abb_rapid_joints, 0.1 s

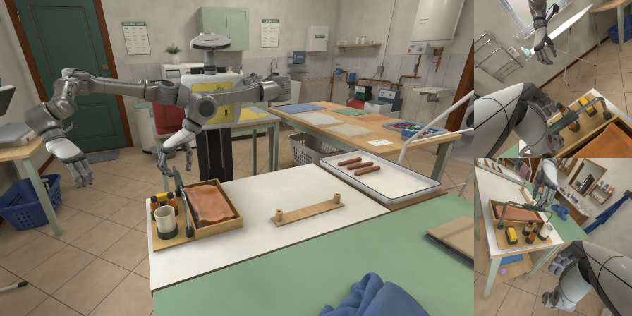R joints 74 95 -80 97 125 -49 -39, 602 -504 967, 0 0 -100, 70 71 0, 42, tips 14 22 134, 25 80 136, 7 80 136, -11 80 132. L joints 95 23 -77 82 99 -52 -4, 645 -180 986, -1 3 -100, -17 99 3, 48, tips 13 -19 134, 25 -83 135, 6 -83 135, -11 -76 129. Torso joints 660. Base. Camera 1399 -105 1344, -90 15 -41, 18 98 -3
T_ROB_R: MoveAbsJ [74.5,95.4,-80.0,97.0,125.3,-48.7,-39.4], vmax, fine, tool0;
T_ROB_R: g_MoveTo 42.1;
T_ROB_R: Set_thumb [13.8,21.6,134.3];
T_ROB_R: Set_index [24.7,80.1,135.7];
T_ROB_R: Set_middle [7.0,79.8,135.5];
T_ROB_R: Set_ring [-11.2,80.2,131.5];
T_ROB_L: MoveAbsJ [94.6,22.7,-76.5,81.7,98.8,-52.3,-3.6], vmax, fine, tool0;
T_ROB_L: g_MoveTo 47.5;
T_ROB_L: Set_thumb [13.4,-19.1,133.8];
T_ROB_L: Set_index [24.8,-82.9,135.1];
T_ROB_L: Set_middle [6.4,-82.9,135.1];
T_ROB_L: Set_ring [-11.3,-75.7,129.5];
Set_torso [660.2];
Set_base [0.0,0.0,0.0];

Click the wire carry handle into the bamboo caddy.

T_ROB_R: MoveAbsJ [74.5,95.4,-80.0,97.1,125.2,-48.6,-39.2], vmax, fine, tool0;
T_ROB_R: g_MoveTo 42.2;
T_ROB_R: Set_thumb [14.1,21.7,134.3];
T_ROB_R: Set_index [24.7,79.6,135.7];
T_ROB_R: Set_middle [6.9,79.3,135.5];
T_ROB_R: Set_ring [-11.1,80.3,131.5];
T_ROB_L: MoveAbsJ [97.3,27.0,-75.4,86.1,101.4,-54.0,-2.1], vmax, fine, tool0;
T_ROB_L: g_MoveTo 59.6;
T_ROB_L: Set_thumb [12.8,-12.7,133.8];
T_ROB_L: Set_index [24.8,-88.5,135.0];
T_ROB_L: Set_middle [6.4,-88.9,135.1];
T_ROB_L: Set_ring [-11.3,-89.7,131.5];
